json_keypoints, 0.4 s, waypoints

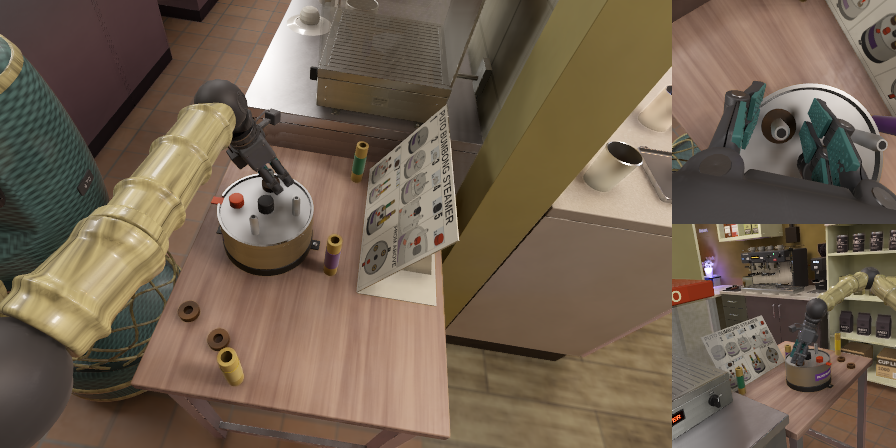R 626 15 146, 34 23 -91, 55 -84 0, 52. Camera 710 -580 756, 7 61 -79, 100 1 10
{"arm": {"points": [585.0, -11.8, 254.9, 606.6, 45.5, 145.6, 646.0, -15.0, 145.5]}}

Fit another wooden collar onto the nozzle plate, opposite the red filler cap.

{"arm": {"points": [575.0, -16.0, 298.3, 598.2, 41.9, 188.9, 635.9, -24.4, 188.5]}}
